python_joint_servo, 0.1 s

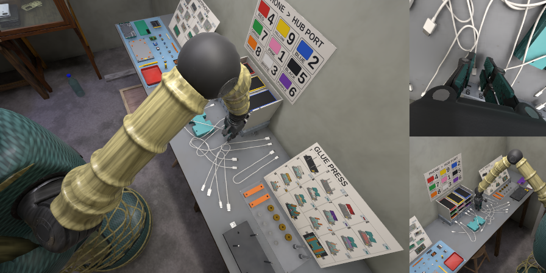R joints 136 15 -5 105 -16 -28 21, 726 -376 50, 4 -2 -100, 34 94 0, 22. Torso joints 653. Base. Camera 191 -501 943, 44 21 -87, 59 -80 10
arm.servo_j([2.379, 0.254, -0.084, 1.837, -0.286, -0.490, 0.358])
arm.gripper.move(0.022)
torso.move(0.653)
base.move(0.000, 0.000, 0.000)

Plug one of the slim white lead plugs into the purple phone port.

arm.servo_j([2.357, 0.266, -0.082, 1.830, -0.293, -0.483, 0.340])
